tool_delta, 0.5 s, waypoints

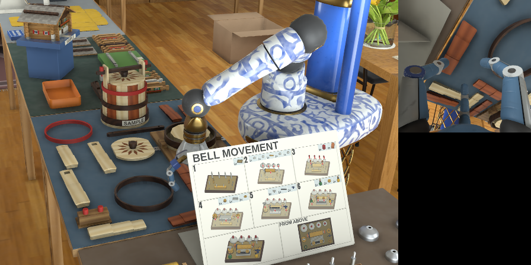R 15 819 1314, -1 100 1, -47 -1 88, 68, tips 0 -42 147, 36 21 146, -36 21 146. Base. Camera 899, 2 44 90, 100 -4 0

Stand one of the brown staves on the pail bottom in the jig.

R505480522501501501499i501500500m500500500 B501500500
